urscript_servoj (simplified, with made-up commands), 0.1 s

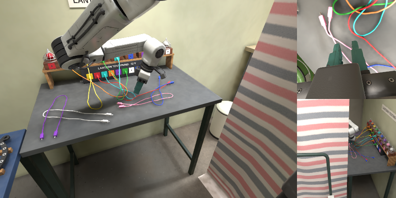R joints -53 58 113 123 -36 -108 -138, 622 -29 900, 16 34 -93, 90 -43 0, 22. Torso joints 554. Base. Camera -33 187 1309, 76 -33 -56, -39 -92 1
servoj([-0.9274, 1.0044, 1.9768, 2.1441, -0.6361, -1.8786, -2.4120])
rq_move(195)
set_torso([0.554])
set_base([0.000, 0.000, 0.0000])

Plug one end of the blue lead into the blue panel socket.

servoj([-0.8290, 1.0634, 1.9796, 2.1628, -0.6361, -1.8068, -2.2559])
set_base([0.000, 0.000, -0.0001])
